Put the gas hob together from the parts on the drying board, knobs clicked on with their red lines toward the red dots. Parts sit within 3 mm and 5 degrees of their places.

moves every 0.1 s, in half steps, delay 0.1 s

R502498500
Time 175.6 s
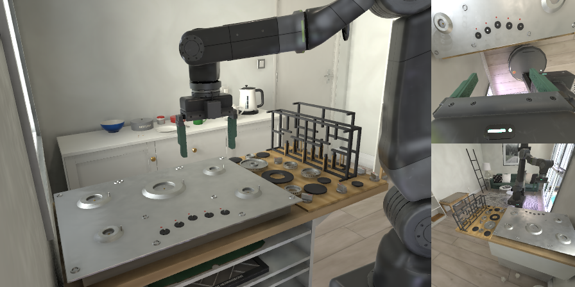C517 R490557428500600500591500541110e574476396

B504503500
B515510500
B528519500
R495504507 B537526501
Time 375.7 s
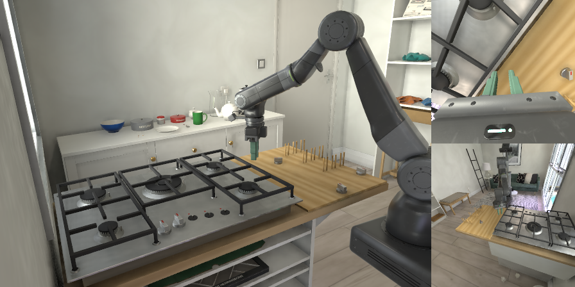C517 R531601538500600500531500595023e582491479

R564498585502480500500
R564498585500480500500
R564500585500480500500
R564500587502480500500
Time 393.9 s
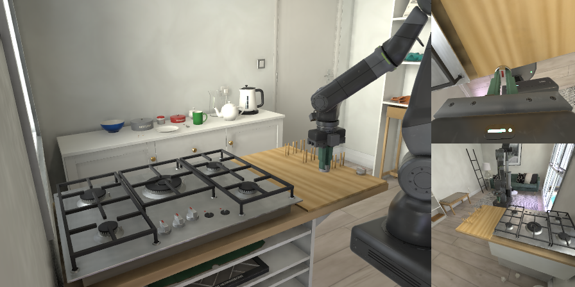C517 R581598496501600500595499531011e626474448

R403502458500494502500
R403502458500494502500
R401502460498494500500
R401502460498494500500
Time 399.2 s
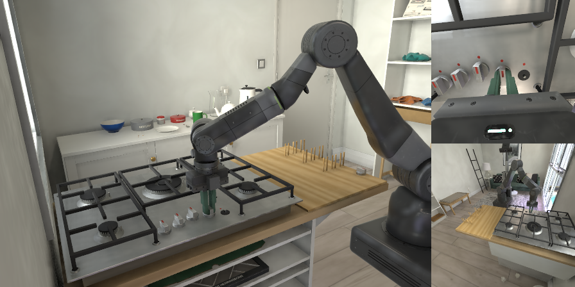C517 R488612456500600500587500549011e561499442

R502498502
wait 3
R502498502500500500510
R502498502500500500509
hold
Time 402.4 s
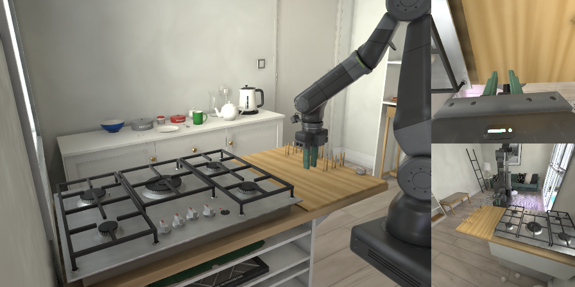C517 R574601507500600500585500553023e615475457

R597500556500498498500
R596498558
R596498558
R598500558502498498500
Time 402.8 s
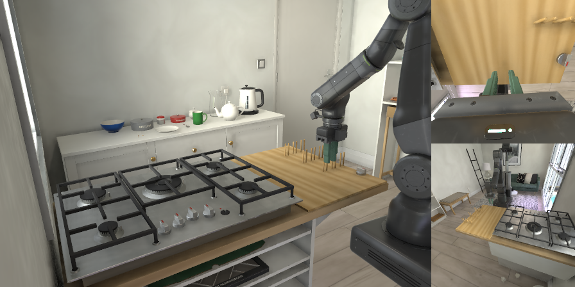C517 R595601519500600499584501554023e620475461

R598500558
R596500558
R596502556
R591508555502498500500
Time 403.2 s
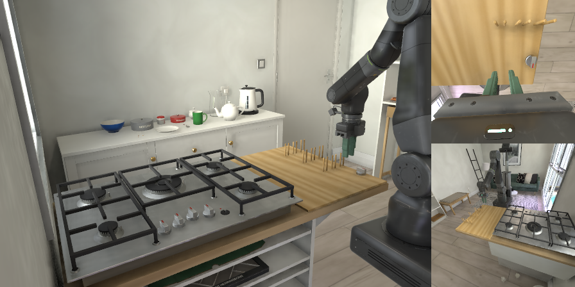C517 R619601533500600500584500555023e623476468

R578520547
R547536529
R518538513500500498500
R503522504
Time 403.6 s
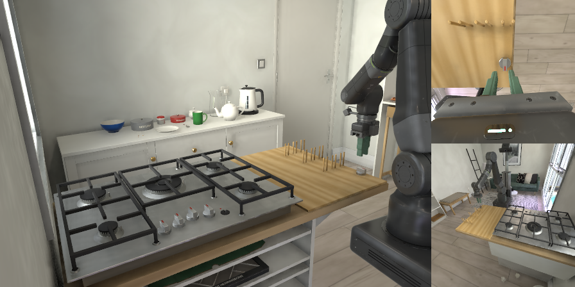C517 R635606542499600500583500556023e627479480

hold
hold
hold
hold
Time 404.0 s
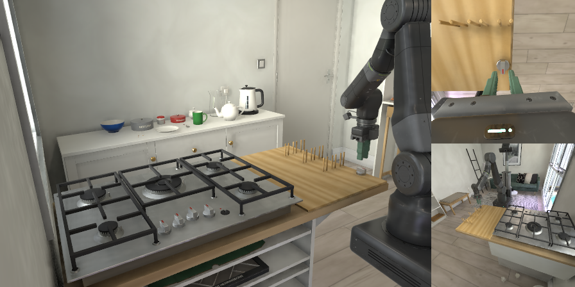C517 R635608543500600500583500556023e626480483

hold
R498500498
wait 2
R499516496500506500500
R501534496500510500500
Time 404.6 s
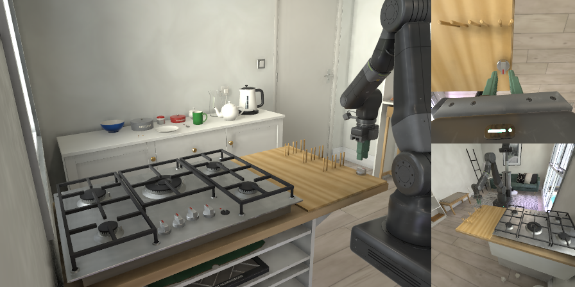C517 R635609543500600500583500556023e626480483

R502546498500512500500
R502546498500510500500
R502540498500506500500
R500532498
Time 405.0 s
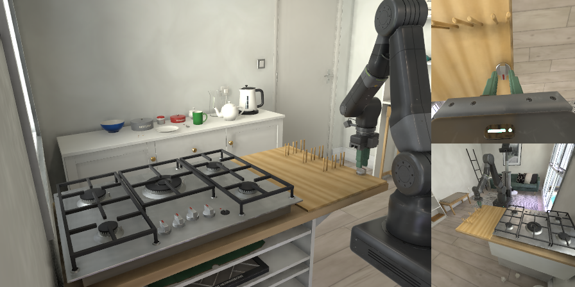C517 R636618543500600500587500549023e625484490

R500516498
R500504498
R500500498502500500477
hold
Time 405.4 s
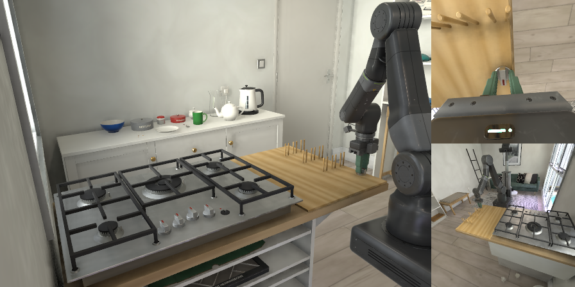C517 R636622543500600500588500548023e625485494

hold
hold
hold
hold
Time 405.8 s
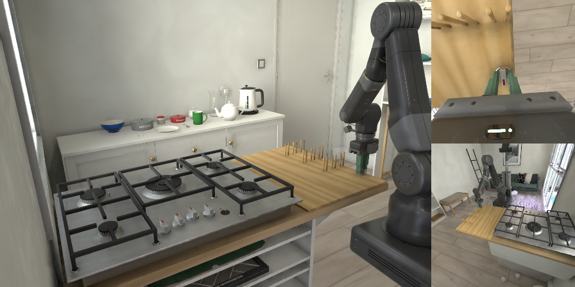C517 R636622543500600500588500548011e625485494

hold
hold
R500470500
R498438498
R493414493500494500500
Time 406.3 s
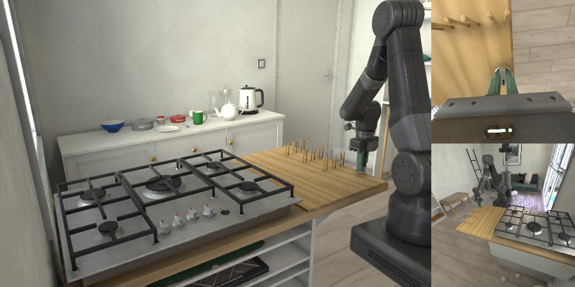C517 R635618543500600500588500548011e625484492

R482404487500486500500
R458420474500474500500
R437448459498460500500
R426474453498452500500
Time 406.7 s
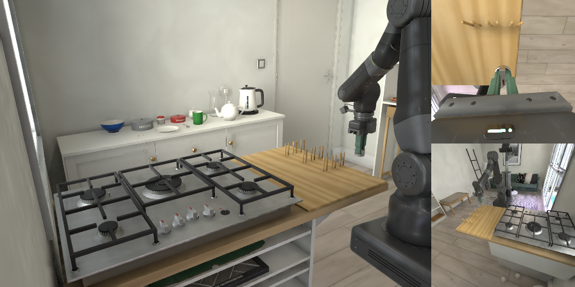C517 R629600539500600501579499561011e626478474

R422492453500448500500
R422500453500448502500
R424500453498450502500
R424500453498450502500
